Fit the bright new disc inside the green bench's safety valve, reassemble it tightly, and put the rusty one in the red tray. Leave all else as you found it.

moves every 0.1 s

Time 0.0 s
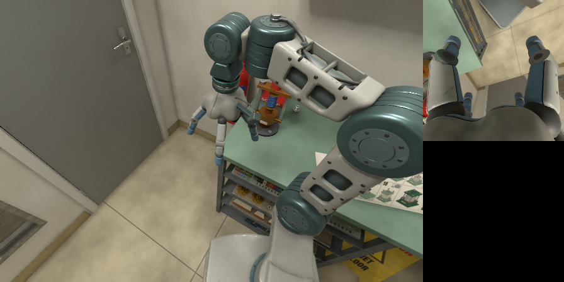C552 R509602338500600500401500513160t500407658i593500658m500593658r407500658e561546290

hold
R500497500
R500490500e500491500
R500482500e500482500
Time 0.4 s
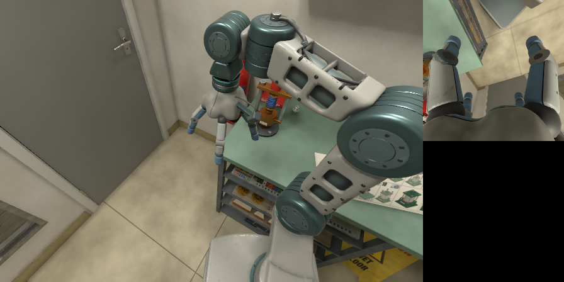C552 R509602338500600500401500513160t500407658i593500658m500593658r407500658e561546290

R500476500e500478500
R500476500e500479500
R500480500e500479500
R500488499e499484501
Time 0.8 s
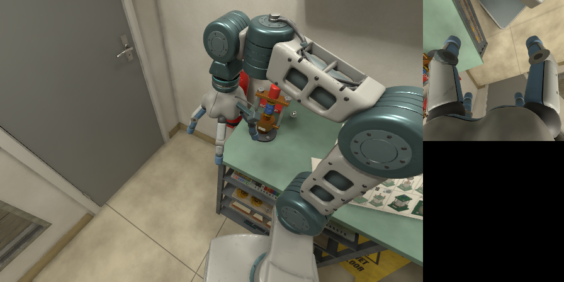C552 R509602338500600500401500513160t500407658i593500658m500593658r407500658e561547289

hold
hold
hold
hold
hold
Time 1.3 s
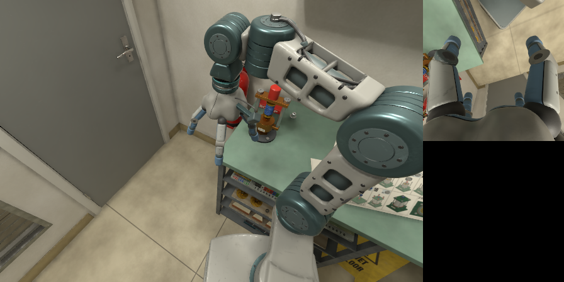C552 R509602338500600500401500513160t500407658i593500658m500593658r407500658e561546290

R503499502500502500500
R513496507500509500500
R531491515501522500500
R549485520501534500500e518500494
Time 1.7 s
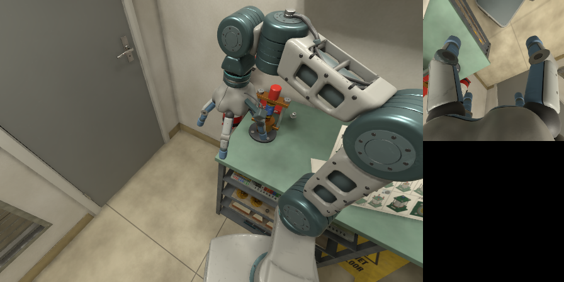C552 R518600342500600501406500535160t500407658i593500658m500593658r407500658e563546288

R559482518500540500500e522500493
R559482511500540500500e520500491
R546486506500533500500e515500492
R528492503500520500500e509500495
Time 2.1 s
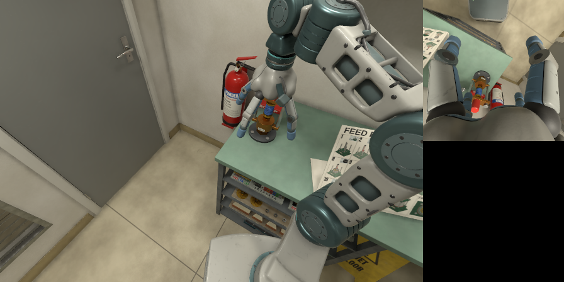C552 R540593347500600500437500577160t500407658i593500658m500593658r407500658e571546285

R511497501
R501499500500501500500
hold
hold
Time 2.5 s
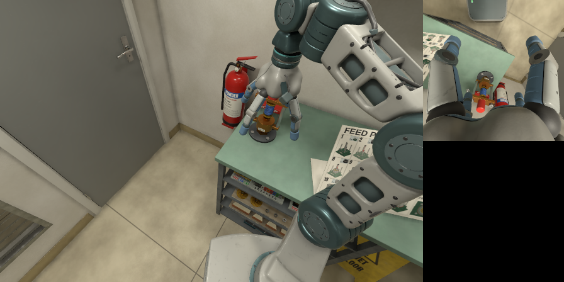C552 R541593347500600500439500579160t500407658i593500658m500593658r407500658e572546284

R500501500t500507500i493500500m500493500r507500500
R500502500t500512500i488500500m500488500r512500500
Rt500511500i489500500m500489500r511500500
Rt500511499i490500499m500489499r511500499
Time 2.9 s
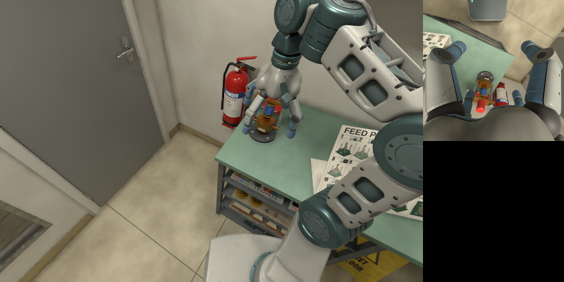C552 R541593347500600500439500579146t500418658i583500658m500583658r417500658e572546284

Rt500511500i489500500m500489500r511500500
Rt500511500i489500500m500489500r511500500
Rt500512500i489500500m500489500r511500500
Rt500511500i489500500m500489500r511500500
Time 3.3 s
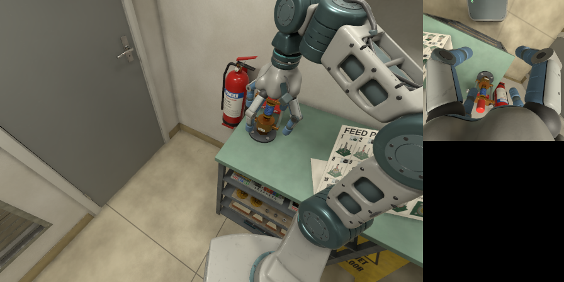C552 R541593347500600500439500579115t500434658i569500658m500568658r432500658e572546284

Rt500512500i489500500m500489500r511500500 B500500505
Rt500512500i489500500m500489500r511500500 B500500514
Rt500512500i489500500m500489500r511500500 B500500524
Rt500512500i488500500m500488500r512500500 B500500532
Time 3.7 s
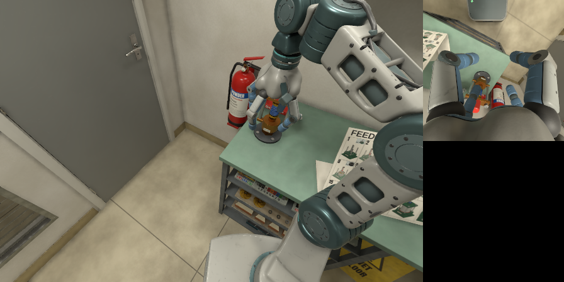C552 R541593347500600500439500579087t500449658i555500658m500555658r445500658e573546284

R499500500t500506500i488500500m500488500r512500500 B500500540
Rt500505500i489500500m500489500r511500500 B500500548
Rt500504500i494500500m500494500r506500500 B500500554
Rt500502499i497500499m500497499r503500499 B500500560
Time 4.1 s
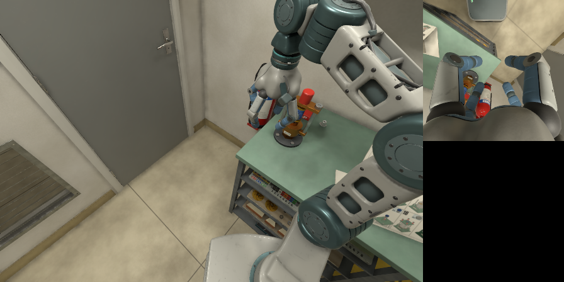C552 R541593347500600500439500579069t500456658i544500658m500544658r456500658e573546283

Rt500508498i489500497m500489497r511500497 B500500565
Rt500501500i498500500m500499500r501500500 B500500570
R499500500 B500500574
Ri504500501 B500500577
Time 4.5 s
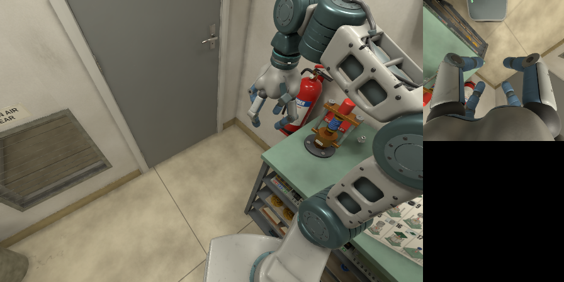C552 R541593347500600500439500579063t500459657i540500657m500541657r459500657e572546284

B500500579
B500500580
B500500580
B500500578
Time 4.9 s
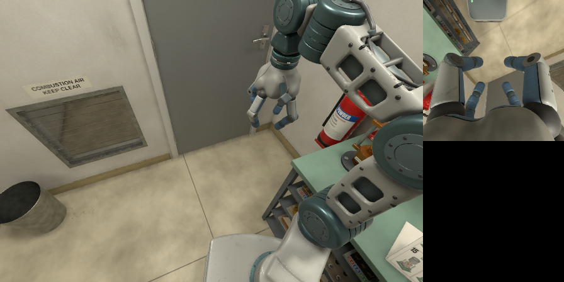C552 R541593347500600500439500579065t500458657i543500657m500542658r458500658e573546283

B500500576
B500500573
B500500569
B500500563
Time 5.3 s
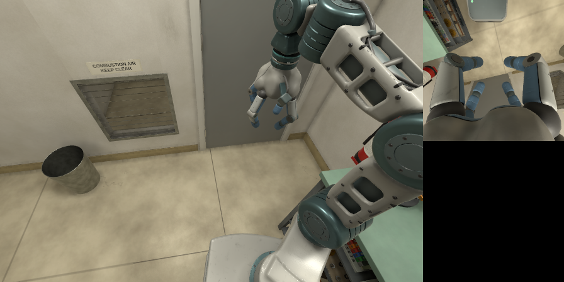C552 R541593347500600500439500579065t500458657i543500657m500542658r458500658e573546283

B500500557
B500500550
B500500543
R501499500 B500500535
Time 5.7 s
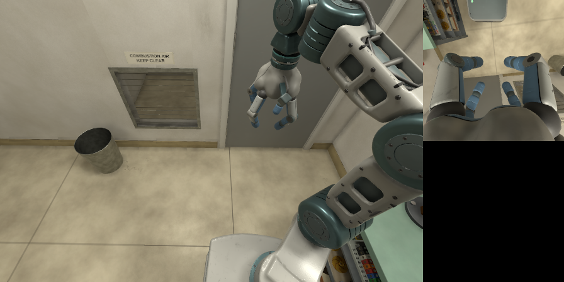C552 R541593347500600500439500579065t500458657i543500657m500542658r458500658e573546284

B500500527
R501500500 B500500518
R501500500 B500500509
B504500502
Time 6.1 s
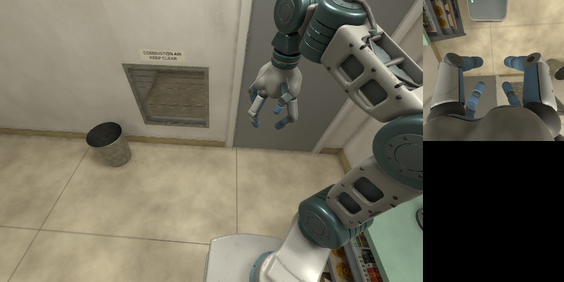C552 R541593347500600500439500579065t500458657i543500657m500542658r458500658e572546284

B514500501
B528500502
B541500504
B551500505
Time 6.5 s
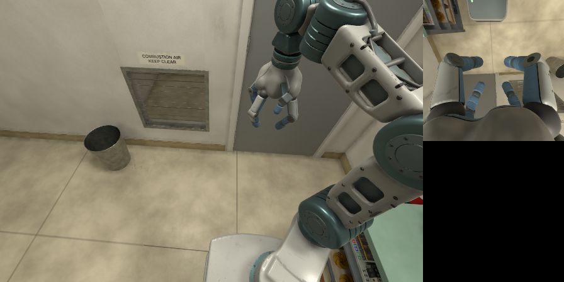C552 R541593347500600500439500579066t500458657i543500657m500542658r458500658e572546281

B556500506
B556500506
B552500505
B544500504
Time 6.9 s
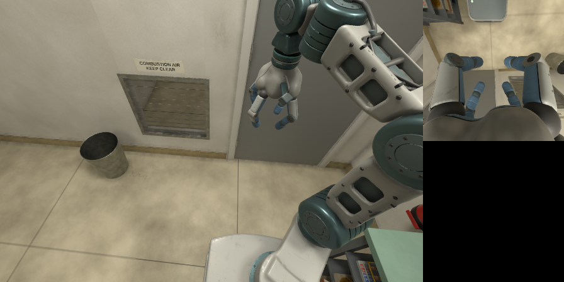C552 R541593347500600500439500579066t500458657i543500657m500542658r458500658e572546281

B532500504
B518500502
B506500499
B500500492
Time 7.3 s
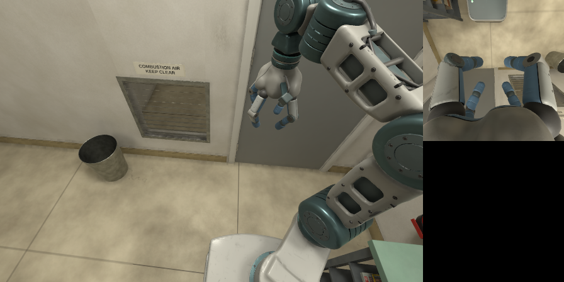C552 R541593347500600500439500579066t500458657i543500657m500542658r458500658e572546284

B499500483
B500500472
R502501500 B501500464
B502500456
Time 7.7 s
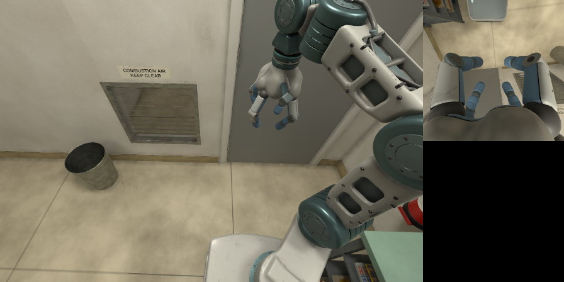C552 R541593347500600500439500579066t500458657i543500657m500542658r458500658e571546284

B502500450
B502500443
B502500437
B502500432
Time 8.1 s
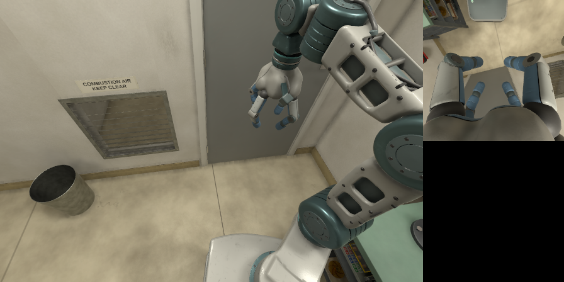C552 R541593347500600500439500579066t500458657i543500657m500542658r458500658e572546284

B502500428
R501499500 B502500425
B502500422
R500500500500501500500 B502500421
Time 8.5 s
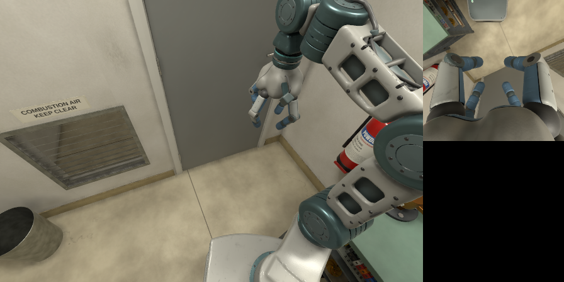C552 R542593347500600500439500579066t500458657i543500657m500542658r458500658e571546285

R500500500 B502500420
R500500500 B503500421
B503500422
B502500426
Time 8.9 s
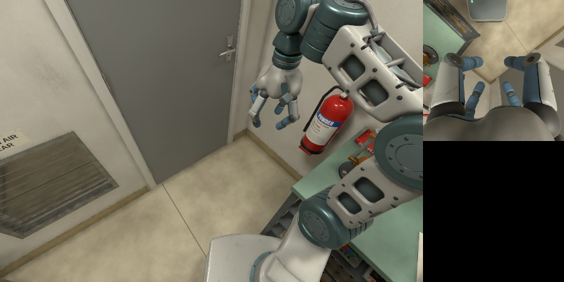C552 R541593347500600500440500580066t500458657i543500657m500542658r458500658e571546284

B502500430
B502500435
B502500440
B502500446
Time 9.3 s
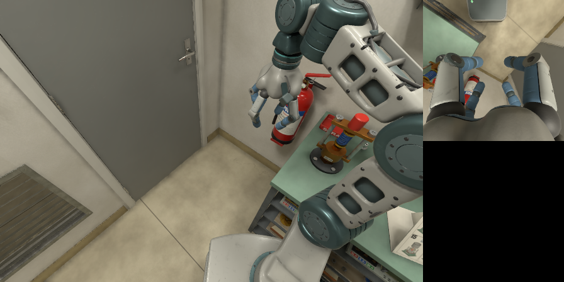C552 R541593347500600500440500580066t500458657i543500657m500542658r458500658e571546284

B501500454
R499500500 B501500462
B501500471
B501500479
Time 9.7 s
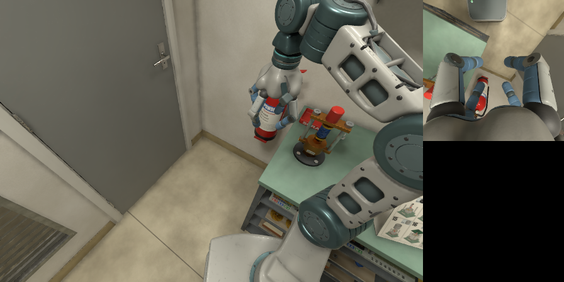C552 R541593347500600500440500580066t500458657i543500657m500542658r458500658e572546284

R499500500500499500500 B500500488
B501500494
B504500490
B508500476
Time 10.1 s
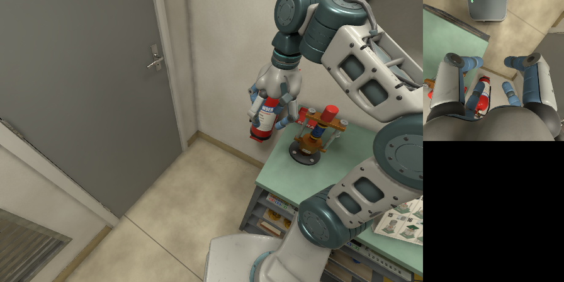C552 R541593347500600500439500579066t500458657i543500657m500542658r458500658e572546284

B513499459
B517499446
R502500501 B520499438
B522499434
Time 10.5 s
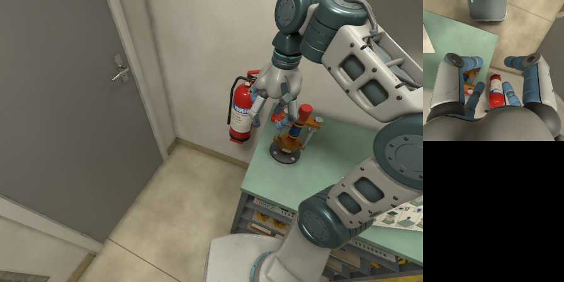C552 R541593347500600500439500579066t500458657i543500657m500542658r458500658e571546283

B523498431
B522498433
B520499440
B517499451
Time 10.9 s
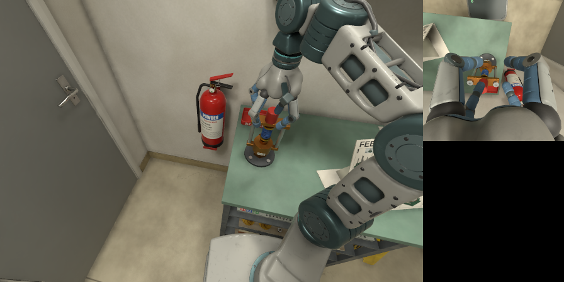C552 R541593347500600500439500579066t500458657i543500657m500542658r458500658e571546283

B513499462
B508500475
R499500499
R498500499
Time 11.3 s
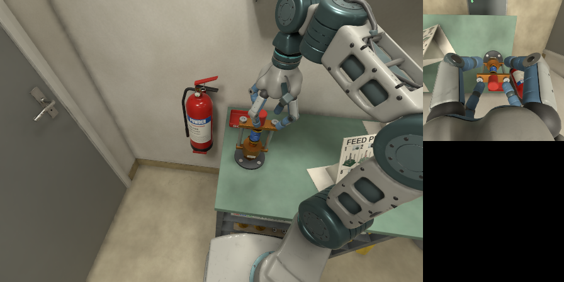C552 R541593347500600500439500579066t500458657i543500657m500542658r458500658e572546284

hold
hold
hold
hold
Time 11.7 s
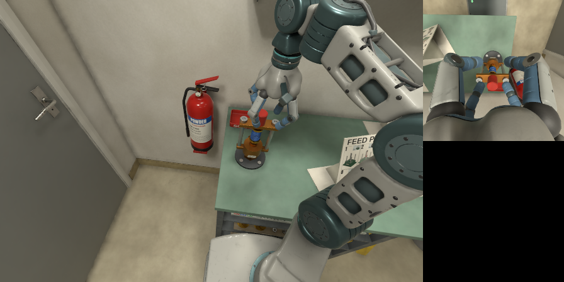C552 R541593347500600500439500579066t500458657i543500657m500542658r458500658e572546284

R503501511
R507504524
R508509538500501500500
R508514546
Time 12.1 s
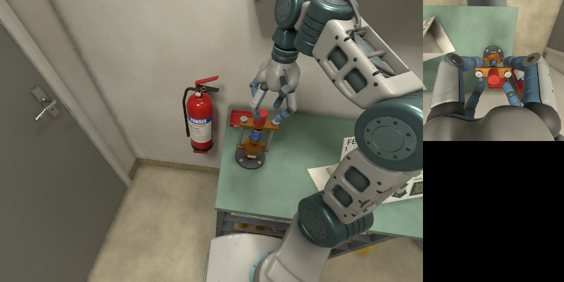C552 R543595356500600500439500579066t500458657i543500657m500542658r458500658e569547291

R506524546
R504534540500501499500
R502537525
R501535512t500505500i495500500m500495500r505500500
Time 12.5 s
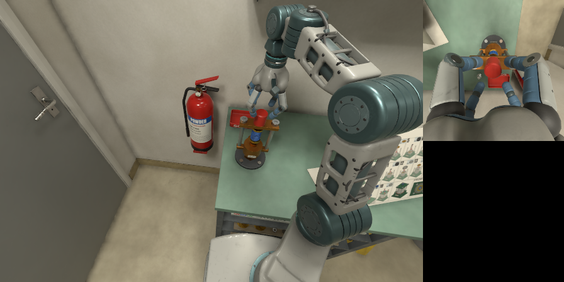C552 R545608372500600499440501580066t500458657i543500657m500542658r457500658e565550304

R501528503
R500522500t500505500i495500500m500494500r506500500
R500516499t500505500i495500500m500495500r505500500
R500511499t500505500i495500500m500495500r505500500
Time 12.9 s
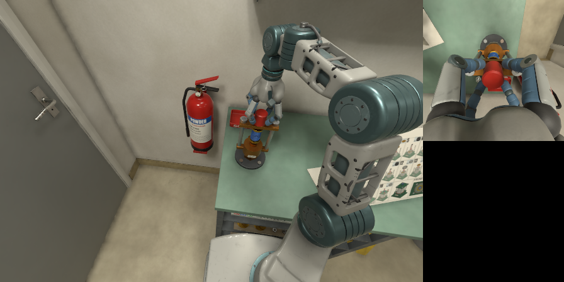C552 R545619373500600499440501580051t500465657i536500657m500536658r464500658e566550304

R500505500t500505500i495500500m500495500r505500500
R500502500t500505500i495500500m500495500r505500500
Rt500505500i495500500m500495500r505500500
Rt500505500i495500500m500495500r505500500
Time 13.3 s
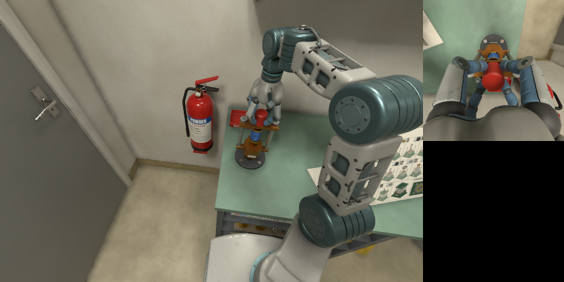C552 R545620373500600500440501580040t500471658i530500657m500530658r470500658e566550304

Rt500499500i495500500m500495500r505500500
Rt500502499i499500499m500498499r502500499
Rt500516493i479500490m500478489r522500489
Rt500529485i461500476m500460475r540500475
Rt500536478i451500463m500450462r550500462
hold
Rm500452463
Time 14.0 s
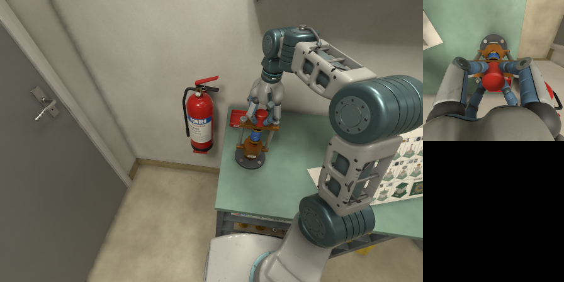C552 R545620373500600500440501580035t500473657i527500657m500527657r473500657e566550304

hold
Rt500534479
R500497500
R500494500
R500492500
R500489500
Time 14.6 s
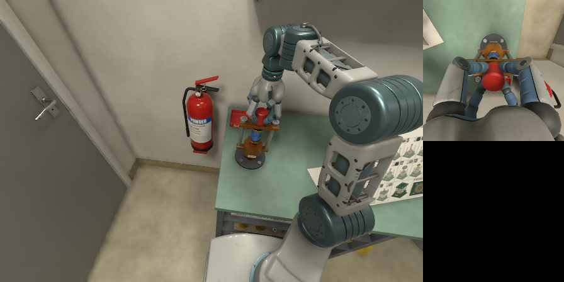C552 R545618373500600500440500580035t500473656i527500657m500527657r473500657e566550304

R500483500
R500476500
R500471498
R501471496
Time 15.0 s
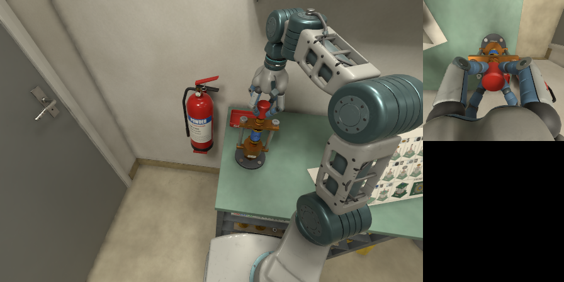C552 R545608373500600500440500580035t500473656i527500657m500527657r473500657e565549304

R502481490500500500500
R503496484
R504514475
R503529470e517497472
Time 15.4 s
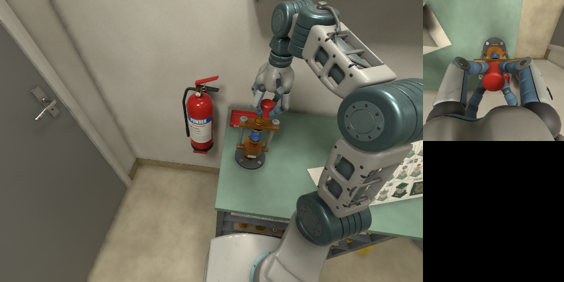C552 R546606366500600500440500580035t500473656i527500657m500527657r473500657e567548297

R498540470e516498475
R493545472
R486547478
R481547482
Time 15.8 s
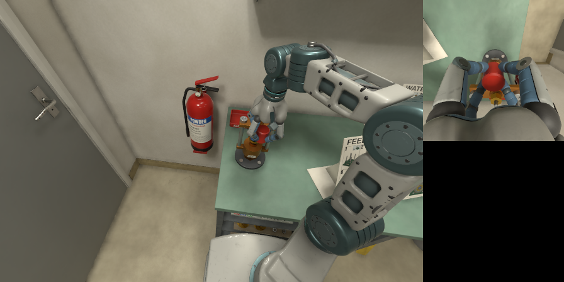C552 R544622355501600500440500580035t500473656i527500657m500527657r473500657e572547290

R480548483
R481549483
R483549483
R484548483
